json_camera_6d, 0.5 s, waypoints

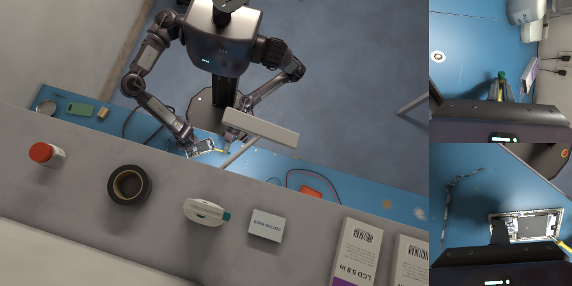R -136 29 1492, 0 28 96, 94 -32 10, 0. L 58 46 1471, -32 87 38, -39 24 -89, 8. Base. Camera 1459, 0 -28 -96
{"right": {"position": [-0.136, 0.029, 1.492], "rotation": [-0.332, -0.905, 0.267, 0.943, -0.318, 0.097], "gripper": 0.000}, "left": {"position": [0.058, 0.046, 1.471], "rotation": [0.861, 0.435, -0.263, -0.392, 0.238, -0.889], "gripper": 0.008}, "base": [0.000, 0.000, 0.000]}

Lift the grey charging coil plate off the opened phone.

{"right": {"position": [-0.136, 0.030, 1.493], "rotation": [-0.331, -0.905, 0.266, 0.943, -0.317, 0.097], "gripper": 0.000}, "left": {"position": [0.054, 0.041, 1.473], "rotation": [0.848, 0.457, -0.270, -0.405, 0.228, -0.885], "gripper": 0.000}, "base": [0.000, 0.000, 0.000]}
